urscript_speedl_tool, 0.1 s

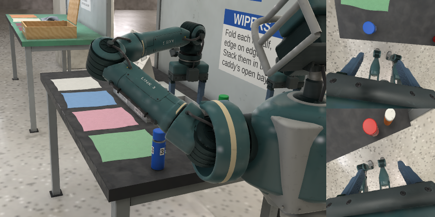R 415 407 1183, -1 100 5, 96 0 28, 82. L 89 374 1094, -1 100 5, 96 0 29, 81. Base. Camera 1500, 2 35 94, 100 -5 0

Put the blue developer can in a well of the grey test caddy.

speedl(in_tool([0.055, -0.011, 0.067, -0.01, 0.49, 0.09]), a=5) # right
rq_move(81) # right
speedl(in_tool([0.017, -0.054, 0.104, 0.03, 0.44, 0.00]), a=5) # left
rq_move(81) # left
set_base([0.000, 0.000, 0.00])
